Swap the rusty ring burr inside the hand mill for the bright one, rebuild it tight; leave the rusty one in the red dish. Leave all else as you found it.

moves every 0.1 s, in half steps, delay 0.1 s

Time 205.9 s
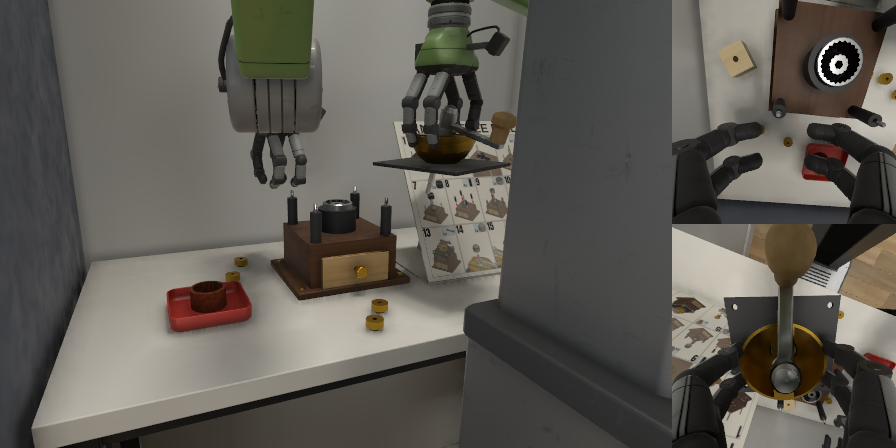C514 R536510421501600500431501428079t519452647i518546647m482546647r482452647e585475368 L470536445501600499547499412043t519530630i518470631m482470630r482530630e483494372

R416496496499470502500t499519499i502468495m502468494r502534494 L421560526502490501500e469488523
R419494518499472502500i502468495m502468494r502534494 L434554528502492501500
R425490538501472503500i502468495m502468494r502534494 L449544525503494502500
R432490550501472503500i502468495m502468494r502534494 L463534518503496502500
R442488556501474503500i502468495m502468494r502534494 L478520510502496501500
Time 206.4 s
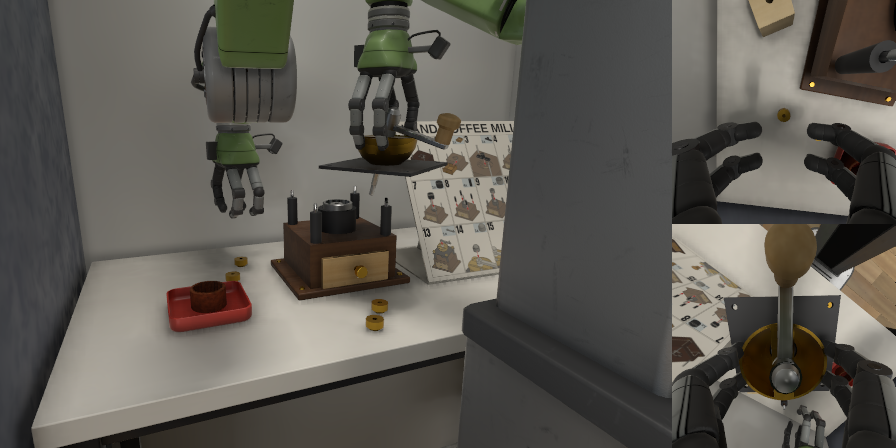C514 R516510426501600500452500412079t519452647i518546647m482546647r482452647e572474380 L454549452500600499552499415043t519530630i518470631m482470630r482530630e476491378

R453490551501480503500i502468495m502468494r502534494 L490510505502498501500
R464498539502484501500i502468495m502468494r502534494 L497502501
R477506526502488501500i502468495m502468494r502534494
R490508513i502468495m502468494r502534494
R500506504i502468495m502468494r502534494
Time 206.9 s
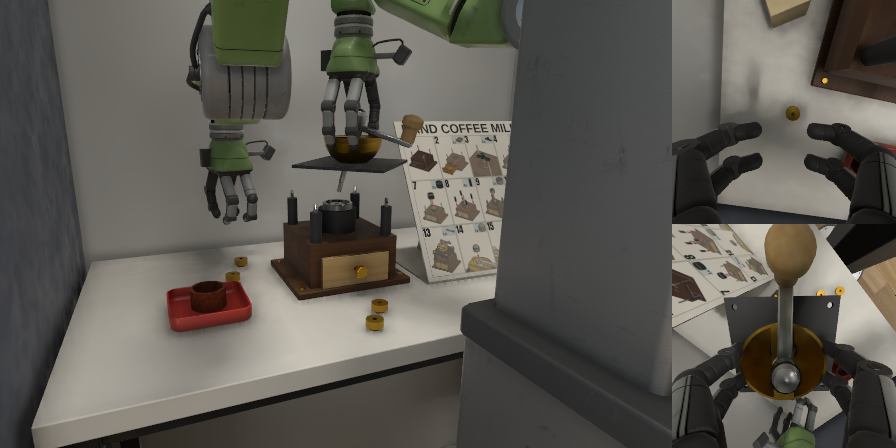C514 R507512436500600500464500407079t519452647i518546647m482546647r482452647e562474388 L452550453500600500553500415043t519530630i518470631m482470630r482530630e476491379

Ri502468495m502468494r502534494
Ri502468495m502468494r502534494
Ri502468495m502468494r502534494
R501496498i502468495m502468494r502534494
Ri502468495m502468494r502534494
Ri502468495m502468494r502534494
